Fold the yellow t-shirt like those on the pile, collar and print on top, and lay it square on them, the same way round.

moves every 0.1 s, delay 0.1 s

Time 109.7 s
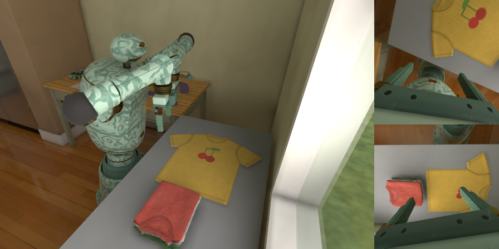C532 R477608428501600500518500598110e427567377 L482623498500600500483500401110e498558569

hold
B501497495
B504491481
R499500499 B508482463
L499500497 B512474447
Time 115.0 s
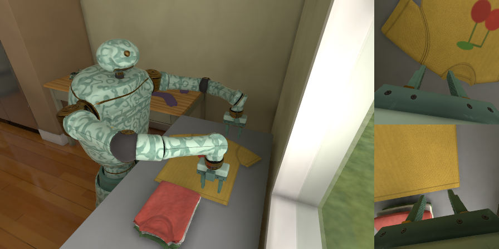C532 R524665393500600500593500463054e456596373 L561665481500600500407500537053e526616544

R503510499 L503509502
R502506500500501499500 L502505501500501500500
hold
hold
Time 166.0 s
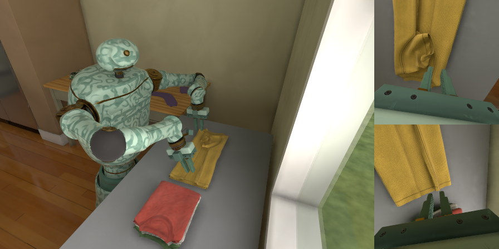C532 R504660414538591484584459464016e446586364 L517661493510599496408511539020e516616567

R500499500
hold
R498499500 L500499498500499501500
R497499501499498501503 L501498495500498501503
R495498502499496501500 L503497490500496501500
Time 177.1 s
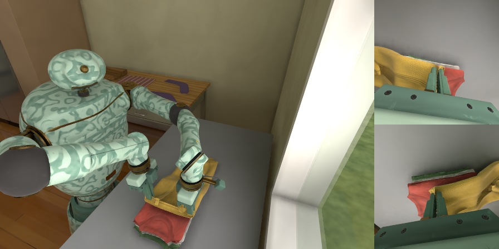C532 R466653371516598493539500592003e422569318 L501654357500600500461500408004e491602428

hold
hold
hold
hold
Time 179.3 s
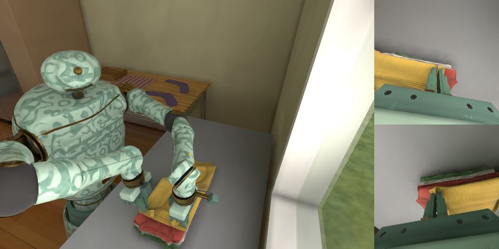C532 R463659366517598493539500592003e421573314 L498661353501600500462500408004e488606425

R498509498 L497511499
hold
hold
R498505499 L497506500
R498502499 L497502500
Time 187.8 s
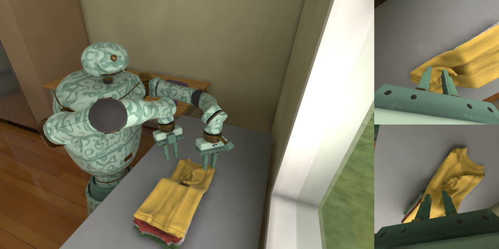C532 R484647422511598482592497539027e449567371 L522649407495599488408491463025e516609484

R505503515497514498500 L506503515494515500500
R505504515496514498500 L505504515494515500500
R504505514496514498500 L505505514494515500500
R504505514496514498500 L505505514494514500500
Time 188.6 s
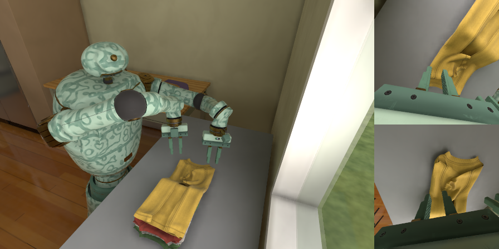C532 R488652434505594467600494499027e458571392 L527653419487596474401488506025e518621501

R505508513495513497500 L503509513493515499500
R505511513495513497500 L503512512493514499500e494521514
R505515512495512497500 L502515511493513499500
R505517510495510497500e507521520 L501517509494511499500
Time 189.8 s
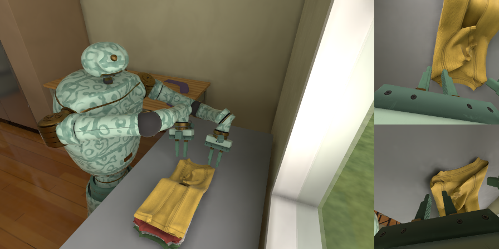C532 R492665443499588453594485468027e465596405 L529667428479590462409496541025e513637512

hold
R499502500 L499502500
R500504499 L499503500
R500506499 L499506499
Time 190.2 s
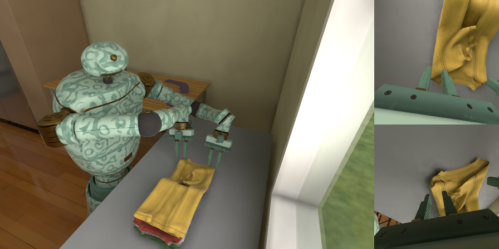C532 R492665443499588453594485468027e465596405 L529667428478590462409495541025e512637512

R500508499 L498508499
R499509499 L498509499
R499509499 L499509500500500500503
R500509499 L499510500
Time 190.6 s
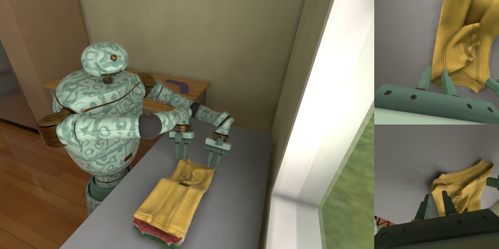C532 R492669442499588453594484468027e465599405 L528671427478590462409495541028e511639512

R500510499 L499510499
R500510499 L499509499
R499509499 L498509500
R499507499 L499507500
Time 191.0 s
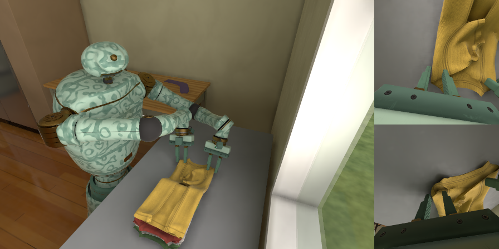C532 R493673442499588453594485468027e465601405 L528675427478590462409495541028e510642512

R500505500 L499504500
R500502500 L499502500
L499501500
hold
hold
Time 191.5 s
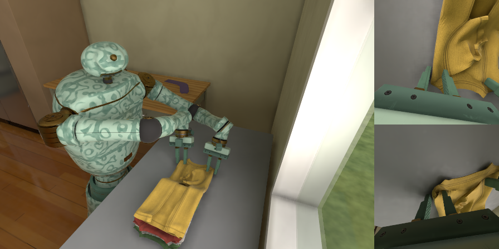C532 R493675442499588453594485468027e465602405 L528676427478590462409495541028e509642512

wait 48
R499501500500500500493 L500501500500500500492
R499501500500500500485 L501501499500500500484
hold
R498501501
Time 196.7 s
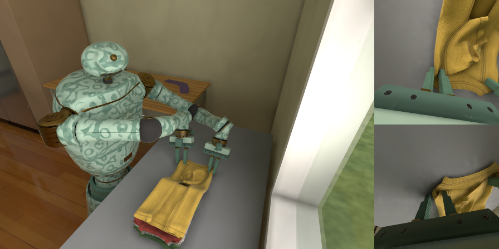C532 R492675442499588453594485468027e465602405 L528676427478590462409495541012e510642511

L501501500500500500497
L501501500500500500494
R499500500501500500494 L500501500500500500495
R499500500501500500494 L500501500
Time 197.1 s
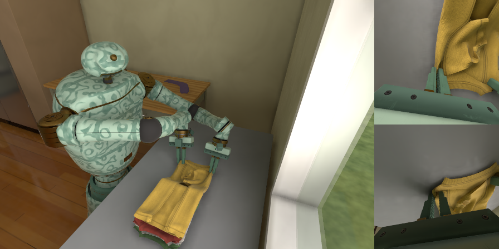C532 R492675442499588453594484468005e465602405 L528676427478590462409495541004e510642511

hold
hold
L500501500500500500490
hold
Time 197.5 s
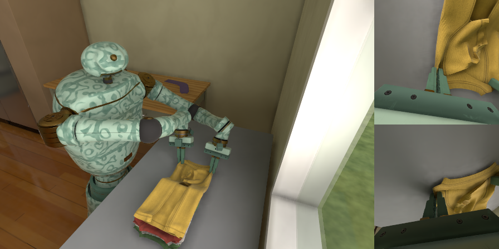C532 R492675442499589454594484468005e465602405 L528676427478590462409495541004e510642511

hold
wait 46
R499499500501500500500 L500499499501500499500
R499496499502500499500 L500496499502500499500
R499491498504500498500 L499491498504500498500
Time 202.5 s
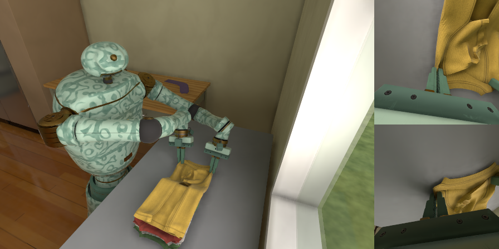C532 R492674442499589454594484468005e465602405 L528676427478590463409495541003e510642511

R499486497506500498500e500496481 L498486497506500497500
R498481496508500497500e499495474 L498482496508500496500
R497478495510500496500 L498478495510500496500
R497475494511500496500 L498476494511500495500
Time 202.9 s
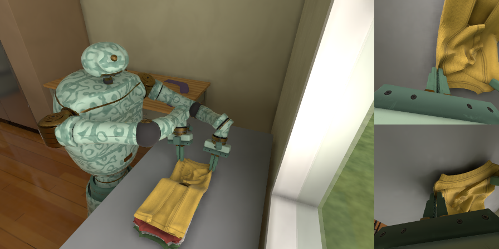C532 R491667440504594465593483467004e465599394 L528669425483595473409495540003e514635506

R497474493511500496500 L498474493512500495500
R497476493511500495500 L497475493512500495500
R497478493511500495500 L497477493512500495500
R497479493512500496500 L497479494512500495500
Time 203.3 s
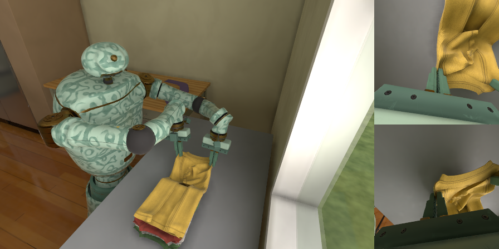C532 R491657438511597480592482464004e461597380 L527659422490599489408495539003e517622496

R497480494512500496500 L498480494512500495500
R498482494511501496500 L498481494511500495500
R498483495511501496500 L498482495511500495500
R498484496512500495500 L497483495512500496500
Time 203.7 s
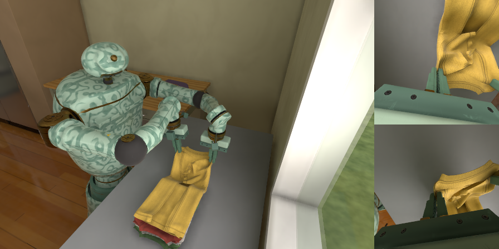C532 R490649435517598497590483461004e457598368 L526651419497600506408495539003e517609487

R497484495512500495500 L497483495512500496500
R498484495511500495500e487513479 L498484495512500495500
R498485496511500495500e487514481 L498485496511500495500
R498486497511500496500 L498486497511500495500
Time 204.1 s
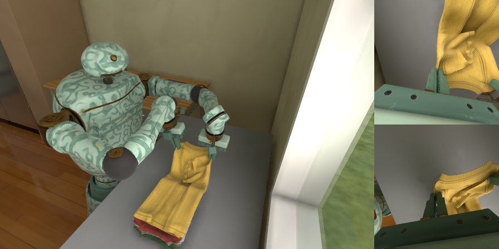C532 R489642433525596513589483458004e451602359 L526644417503597523408495538003e513598476

R498487496512500496500 L498487497511501495500
R499488497512500495500 L499488496511500495500e483475476
R499490497511500495500 L499489497511500495500e481476476
R498491498509500496500 L499490498509500496500
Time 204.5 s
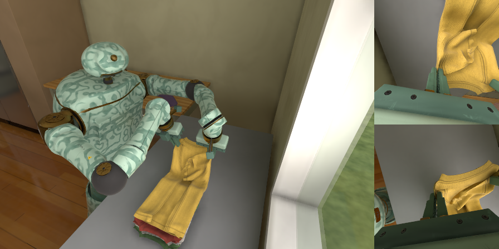C532 R489638431531591528588484455004e445608352 L525640416510592538407495537003e506589467

R498493499507500497500 L499493499507500497500
R499496500505500498500 L499496499505500497500
R500498500503500499500 L500498499503500498500
hold
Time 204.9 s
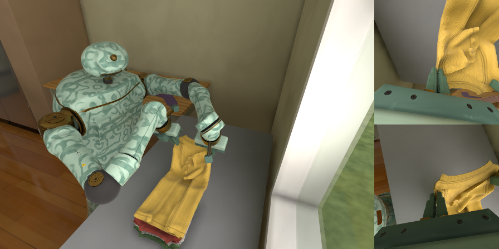C532 R488636431534587535587484454004e442611349 L525638415514588545407496537003e502587462

hold
L499499501
hold
hold
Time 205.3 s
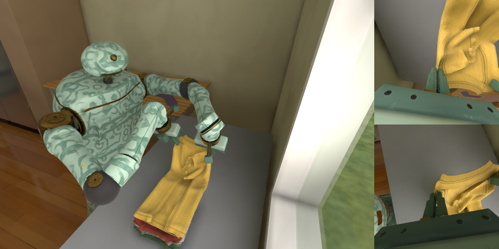C532 R489636431534587536587485454004e442611349 L525637415514588545407496537003e502587462

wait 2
B500496500
B501487500
B502475501
L498499498501500500500 B503463501
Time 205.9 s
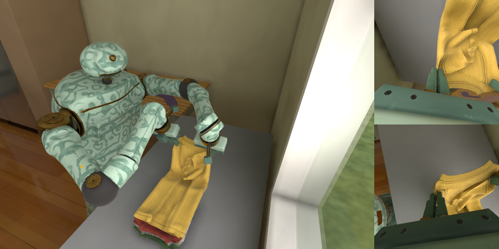C532 R487636427534587535587484454004e440611344 L523637411513589545407496537003e500587457

L499500498 B504452501
B505444501
B505439501
B505436501
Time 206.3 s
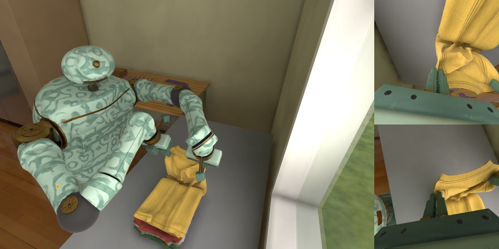C532 R478636406534587536588485454004e432611324 L515638391513588545407495536003e491587437

B505435501
B505437501
B505441501
B505448501
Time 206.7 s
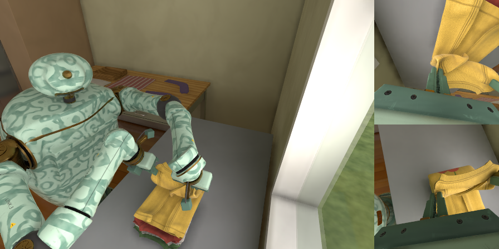C532 R468636382534587536588484454004e422611300 L504638367513588546407495536003e481587413

B504457501
B502469500
B501480500
hold
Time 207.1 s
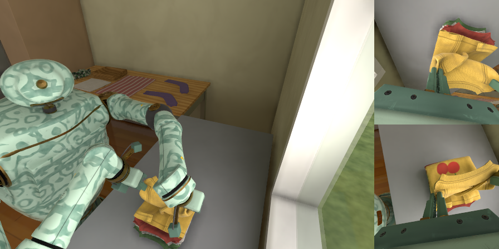C532 R462636369534587536588485455004e416611287 L499638354513588546407495536003e476587400

L500499502
hold
hold
hold
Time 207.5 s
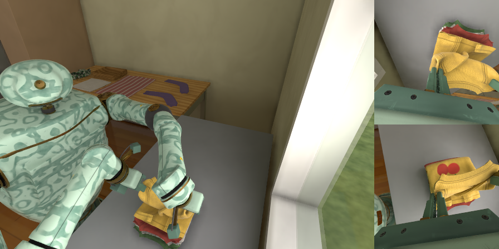C532 R463636369534587536588484455004e416611287 L499637354513588545407495536003e476587400

hold
hold
hold
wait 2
R500498502 L500498502
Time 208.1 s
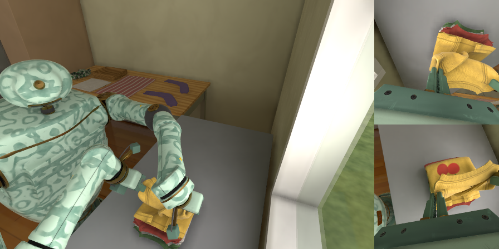C532 R463636369534587536588484455004e416611287 L499638354513588545407495536003e476587400

R500496503 L501496503
R502492506 L502492506e501488505
R503489509 L502488509
R504485512 L504485512
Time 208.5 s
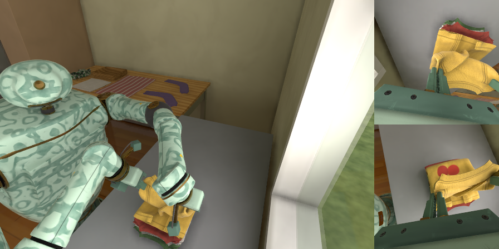C532 R463633371534587536588485455004e419609289 L500635356513588545407495536003e476583402

R505483515499500500500 L505483514499500500500
R505483516 L506483516
R506483517499501500500 L505483517499500501500e505483517
R506483517499501500500 L505483517499501501500e504482517
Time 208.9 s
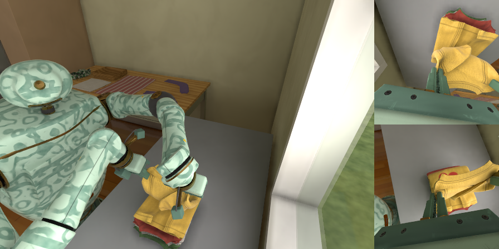C532 R465627377534588535588484455004e423605293 L502629361513589544407496536003e479579407

R506484517499500501500 L506483517
R506486518499500501500 L506485518499500500500
R508485518499500500500 L507486518498500501500
R507484518498500500500 L507485518498500501500e502485521
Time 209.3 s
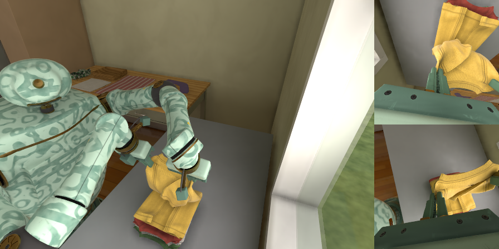C532 R468621384533588533588485454004e428598300 L505622368513590543407496537003e480572414

R507484519497500501500 L507484519497500501500e501483521
R507485519496500501500 L507484519497500501500e503488522
R508486520496500501500 L508486520497500502500
R508490520 L508490520497500501500
